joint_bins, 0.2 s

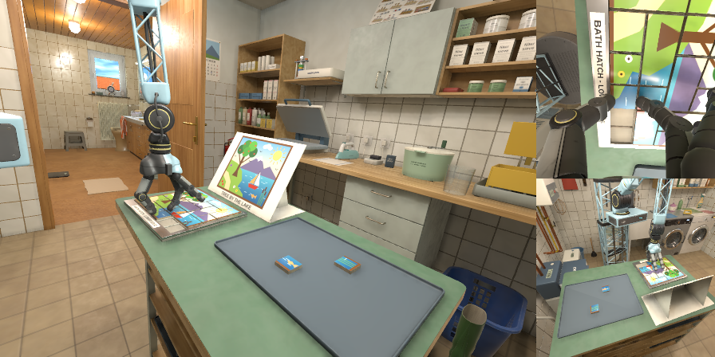R joints -4 41 -5 134 37 6 -22, 503 1 45, 0 0 -100, 97 -25 0, 33, tips 0 -29 176, 30 124 157, 0 27 178, -30 125 157. Torso joints 622. Base. Camera 29 -651 363, 84 48 -26, 51 -86 8

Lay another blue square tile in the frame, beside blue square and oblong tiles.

129 123 123 129 124 133 126 56 128 128 128 128 128 128 128 128 128 128 128 128 128 128 128 128
